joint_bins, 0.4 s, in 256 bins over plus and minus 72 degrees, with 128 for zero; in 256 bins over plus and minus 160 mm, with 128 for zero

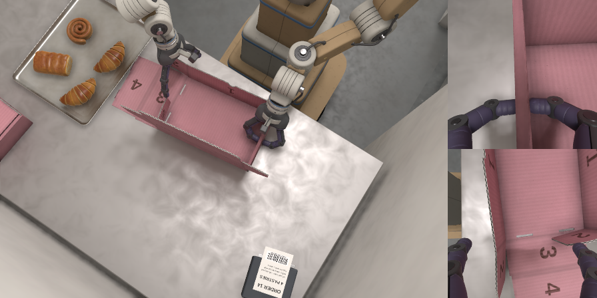R joints 61 24 -72 78 -74 -21 137, 426 -145 98, 9 25 -97, 100 -6 8, 126, tips 0 -74 146, 0 74 146. L joints 11 -7 -32 75 35 -56 93, 467 138 18, 54 4 -84, 9 -100 1, 8, tips 0 14 127, 0 -11 126. Torso joints 667. Base. Camera 780 220 1360, -18 -12 -98, -53 85 -1

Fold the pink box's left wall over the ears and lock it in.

140 125 116 119 128 144 124 255 128 128 128 128 128 128 129 128 126 123 131 131 129 0 128 125 128 128 130 130 128 128 128 128
